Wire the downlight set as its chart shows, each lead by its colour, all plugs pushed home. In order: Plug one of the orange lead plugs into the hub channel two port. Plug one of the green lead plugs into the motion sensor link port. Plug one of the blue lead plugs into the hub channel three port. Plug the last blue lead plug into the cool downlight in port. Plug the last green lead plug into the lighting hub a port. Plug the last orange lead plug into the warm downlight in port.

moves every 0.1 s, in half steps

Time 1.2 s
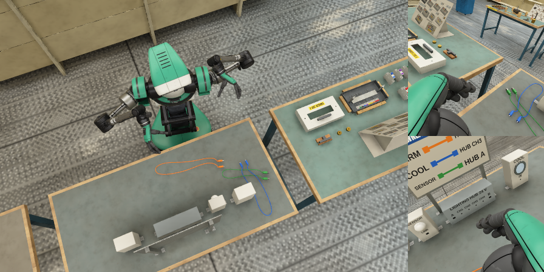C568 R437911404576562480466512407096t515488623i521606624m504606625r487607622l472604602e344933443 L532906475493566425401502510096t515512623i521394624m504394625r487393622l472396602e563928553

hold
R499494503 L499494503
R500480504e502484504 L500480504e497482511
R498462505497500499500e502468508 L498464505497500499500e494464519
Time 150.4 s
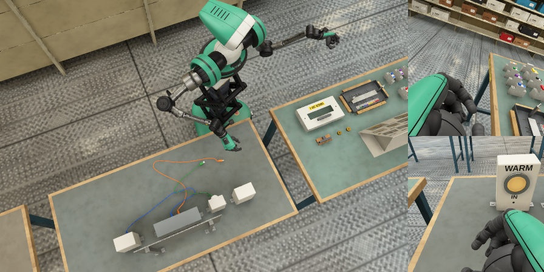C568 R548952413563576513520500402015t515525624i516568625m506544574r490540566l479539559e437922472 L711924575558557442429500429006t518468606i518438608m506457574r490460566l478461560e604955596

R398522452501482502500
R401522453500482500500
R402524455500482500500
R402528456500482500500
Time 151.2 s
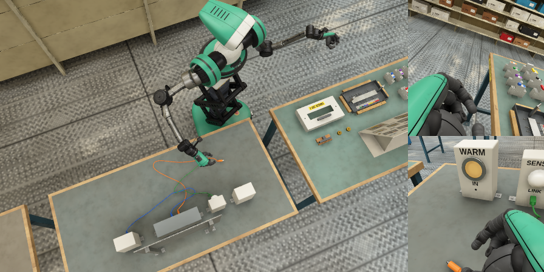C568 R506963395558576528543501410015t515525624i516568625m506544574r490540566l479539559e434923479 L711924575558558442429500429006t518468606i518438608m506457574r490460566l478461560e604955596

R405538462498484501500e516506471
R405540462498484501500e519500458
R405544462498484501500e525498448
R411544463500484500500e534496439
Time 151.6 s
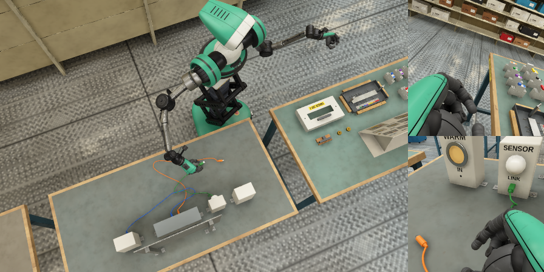C568 R487971387554576535553500416015t515525624i516568625m506544574r490540566l479539559e438924472 L711924575558558442429500429006t518468606i518438608m506457574r490460566l478461560e604955596

R440528477500490500500
R475510491
hold
hold
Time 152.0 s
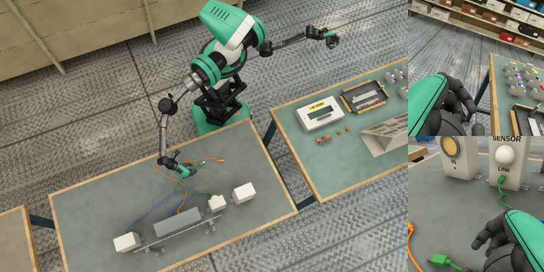C568 R479975384553576537557500418015t515525624i516568625m506544574r490540566l479539559e441923466 L711924575558558442429500429006t518468606i518438608m506457574r490460566l478461560e604955596

hold
hold
hold
hold
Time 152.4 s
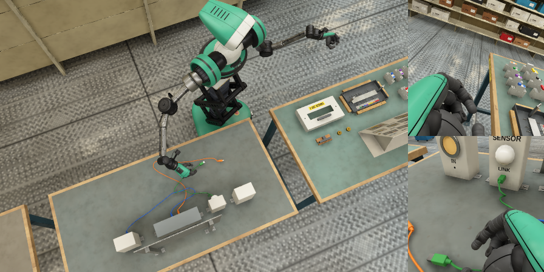C568 R479975384553576537557500418015t515525624i516568625m506544574r490540566l479539559e441923466 L711924575558558442429500429006t518468606i518438608m506457574r490460566l478461560e604955596

R500500500
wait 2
R534512525
R564522548
R557526544500502500500
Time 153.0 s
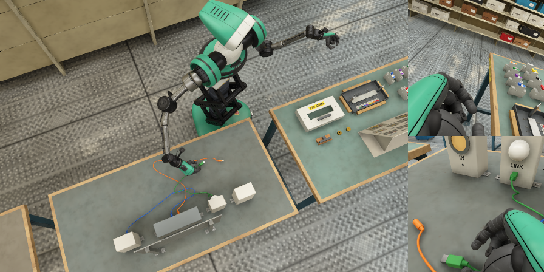C568 R487978390553577537557500418015t515525624i516568625m506544574r490540566l479539559e440926471 L711924575558558442429500429006t518468606i518438608m506457574r490460566l478461560e604955596

R531522524
R511516508
hold
hold
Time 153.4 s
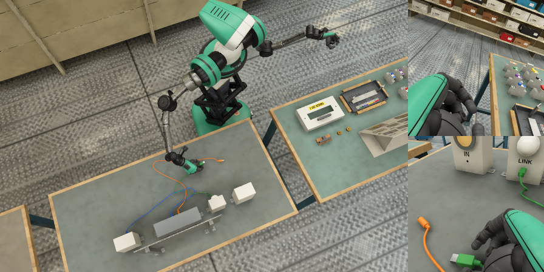C568 R489981391553577537557500417015t515525624i516568625m506544574r490540566l479539559e439928474 L711924575558558442429500429006t518468606i518438608m506457574r490460566l478461560e604955596

hold
hold
R501500502
R501504502
R498510501500502500500
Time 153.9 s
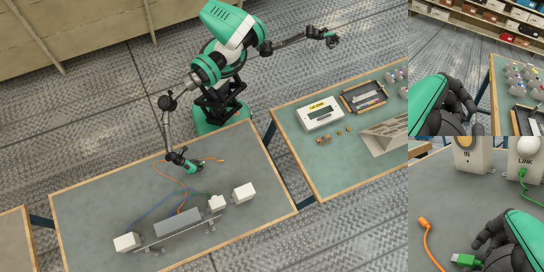C568 R489981392553577537557500418015t515525624i516568625m506544574r490540566l479539559e439928474 L711924575558558442429500429006t518468606i518438608m506457574r490460566l478461560e604955596

R496512502
R498508501500502500500
hold
R500498500
Rt499506500i499496500
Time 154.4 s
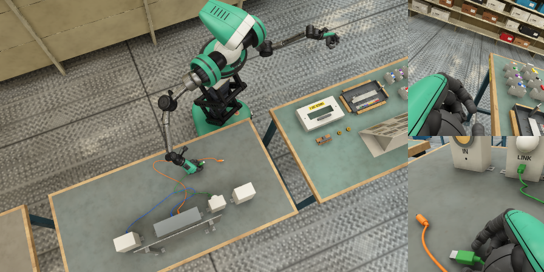C568 R489983392554576536555500417015t515525624i516568625m506544574r490540566l479539559e440929474 L711924575558558442429500429006t518468606i518438608m506457574r490460566l478461560e604955596

hold
Rt500506500i500496500
Rt500505500i500495500
Rt500505500
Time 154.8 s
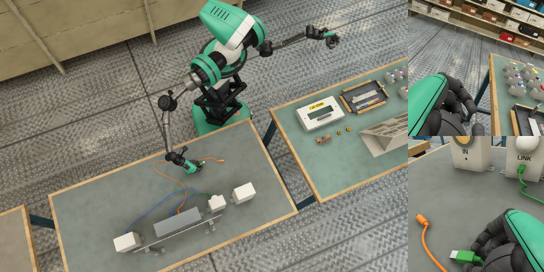C568 R489983392554577536555500417006t515532625i515563625m506544574r490540566l479539559e440929475 L711924575558558442429500429006t518468606i518438608m506457574r490460566l478461560e604955596

Rt500505500i501495500
Rt500501500i500499500
Rt500505498i501494498r500500499
Rt501509497i502490497m500500497r500500497l500500497
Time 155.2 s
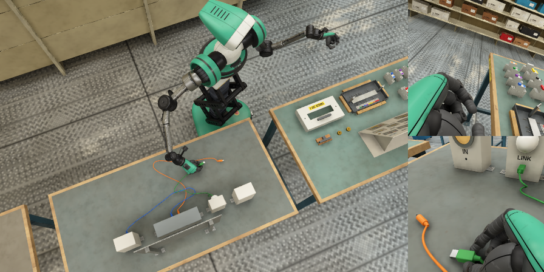C568 R489983392554577536555500417003t515534625i516561626m506544574r490540566l479539559e440929475 L711924575558558442429500429006t518468606i518438608m506457574r490460566l478461560e604955596

Rt501512496i502489496
Rm500500497r500500497
Rt501512496i501489496m500500497r500500497l501501498
Rm500500497l501501498
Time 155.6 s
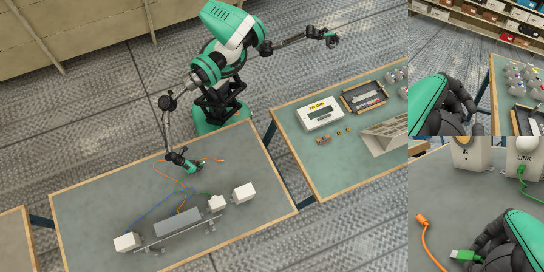C568 R489983392553577536555500417002t515535624i516560625m507544570r490540562l479540556e440929475 L711924575558558442429500429006t518468606i518438608m506457574r490460566l478461560e604955596

Rm500500497r500500497l501501498
Rm500500497r500500497l500500498
R500494500e494492501
R500486500m500500497r499501497l500500498
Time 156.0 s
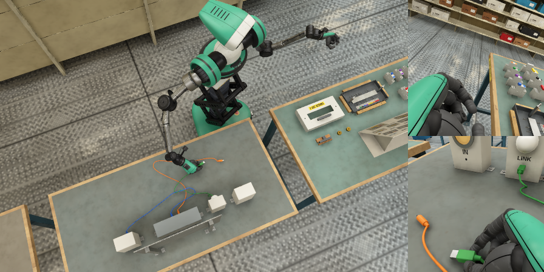C568 R489982392553577536555500417002t515535624i516560625m507544566r491540559l479540553e439928474 L711924575558558442429500429006t518468606i518438608m506457574r490460566l478461560e604955596

R500474500
R500464500
R500458500m500501498r500501499l500501499
R500458500
